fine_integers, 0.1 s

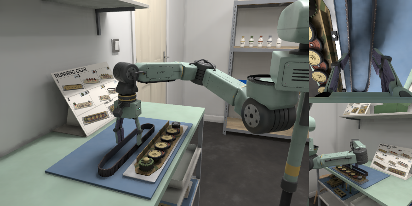R 672 35 46, 0 0 -100, 100 1 0, 65. Base. Camera 302 706 417, 35 -89 -29, -93 -37 -1
67179,3499,4619,-22078,-22317,-17,6460,0,0,0

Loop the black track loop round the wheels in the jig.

67178,3499,4909,-22083,-22311,-20,5403,-9,0,-1
